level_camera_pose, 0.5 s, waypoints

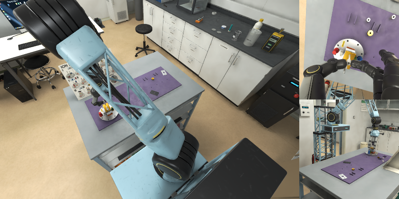R -325 782 575, -3 100 -3, 65 4 76, 8, tips 0 -18 157, 30 96 176, 0 13 160, -30 96 176. Base. Camera 913, 0 79 61, 100 0 0
R419695394497600497565504576008t500500500i500500500m500500500r500500500 B500500500

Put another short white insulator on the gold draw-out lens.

R419703394497600497565505576000t500504498m500493497
